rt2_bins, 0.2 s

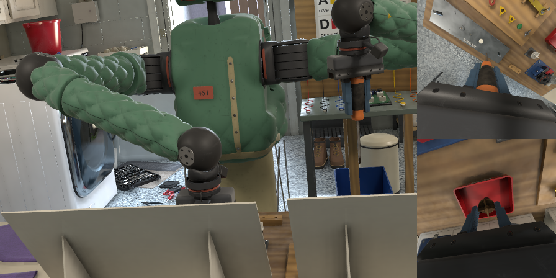R 852 59 72, 0 0 -100, 4 100 0, 36. L 624 380 281, 0 0 -100, 30 -95 0, 29. Camera 1869 259 584, -95 -17 -27, -14 98 -12

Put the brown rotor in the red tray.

0 128 128 121 128 129 128 123 128 128 128 128 128 128 255
